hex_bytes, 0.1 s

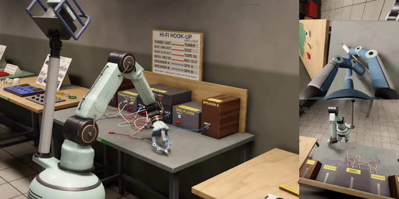R 77 716 1840, 24 71 -67, -23 71 67, 15, tips 0 27 100, 9 4 142, -9 4 143. Base. Camera 745, 0 24 97, 100 0 0

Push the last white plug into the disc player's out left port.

8027F77F9800800800FF5800800800800800800800800800800800800
